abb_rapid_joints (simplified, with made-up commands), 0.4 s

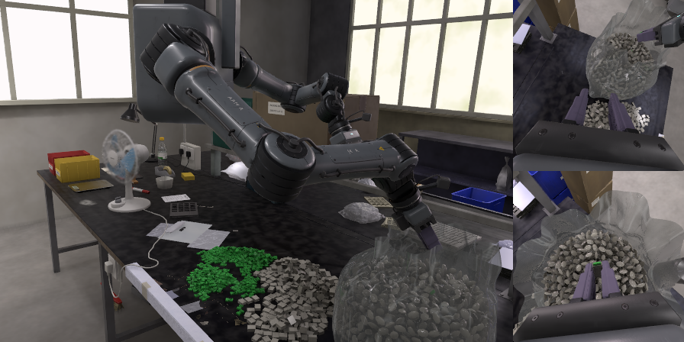R joints 51 32 -63 87 -50 -47 -81, 624 -131 309, 55 11 -83, 20 -98 0, 16. L joints 56 49 -62 125 -71 -36 -65, 475 128 418, 48 -30 -82, -53 -85 0, 38. Torso joints 628. Base. Camera 340 -1063 697, -14 96 -24, 99 15 3
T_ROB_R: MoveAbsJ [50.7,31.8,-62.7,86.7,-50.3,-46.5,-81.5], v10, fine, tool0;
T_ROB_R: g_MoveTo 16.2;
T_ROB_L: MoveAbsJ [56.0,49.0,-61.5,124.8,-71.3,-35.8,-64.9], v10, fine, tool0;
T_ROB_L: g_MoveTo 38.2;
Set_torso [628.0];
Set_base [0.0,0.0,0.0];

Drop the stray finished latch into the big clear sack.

T_ROB_R: MoveAbsJ [50.6,31.6,-62.6,86.7,-50.4,-47.0,-81.0], v10, fine, tool0;
T_ROB_R: g_MoveTo 38.2;
T_ROB_L: MoveAbsJ [56.0,49.5,-61.3,125.1,-71.6,-35.3,-64.8], v10, fine, tool0;
Set_base [0.1,0.0,0.0];
